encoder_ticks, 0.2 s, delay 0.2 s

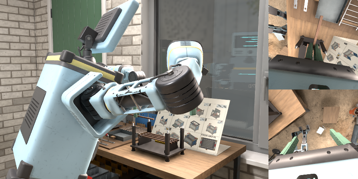R joints 148 75 -94 128 -64 108 -124, 330 -340 305, 1 0 -100, 0 -100 0, 110. L joints 128 44 -101 118 100 -86 2, 422 180 177, 0 1 -100, 94 34 0, 6. Torso joints 445. Base. Camera -263 -1110 482, 46 88 -11, 89 -46 0
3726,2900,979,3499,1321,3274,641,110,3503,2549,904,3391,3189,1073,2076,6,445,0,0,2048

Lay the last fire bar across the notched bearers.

3725,2901,978,3500,1320,3272,640,110,3481,2362,935,3306,3195,1084,2180,0,446,0,0,2048
